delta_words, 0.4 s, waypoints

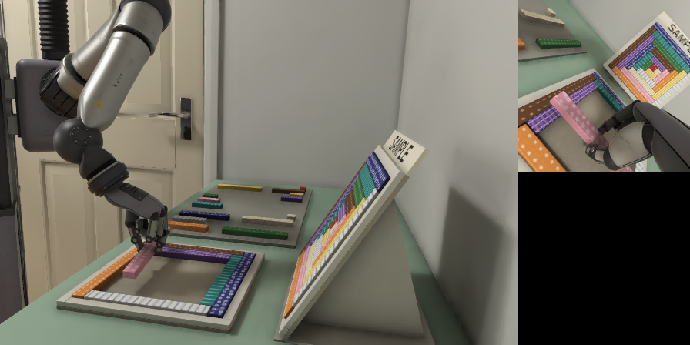R -174 254 635, 1 100 10, 99 0 -13, 7, tips 13 26 104, 13 53 105, 6 38 53, -8 36 47. Base. Camera 302, 1 19 98, 100 -3 0

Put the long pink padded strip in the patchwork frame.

R left 11 down 4 near 19 cw 4 close 7t501509497i502491497r500500500 B500500500
